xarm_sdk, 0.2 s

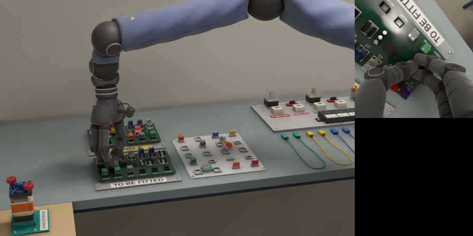R 920 90 36, -14 12 -98, 7 99 11, 0, tips 0 -4 173, 15 10 177, -15 3 175. Base. Camera 6 1234 774, 48 -78 -39, -85 -52 -1
arm.set_servo_cartesian([919.5, 89.6, 35.8, 173.4, -8.5, 176.8])
arm.set_gripper_position(0)
arm.move_thumb(0.0, -4.3, 173.4)
arm.move_index(15.2, 9.6, 176.6)
arm.move_middle(-15.2, 2.8, 174.7)
base.move(0.0, 0.0, 0.0)

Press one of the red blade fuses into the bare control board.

arm.set_servo_cartesian([919.4, 89.4, 23.6, 173.8, -8.4, 176.7])
arm.move_thumb(0.0, 21.7, 157.2)
arm.move_index(15.2, -15.0, 164.7)
arm.move_middle(-15.2, -15.5, 164.7)
base.move(0.0, -0.1, 0.0)
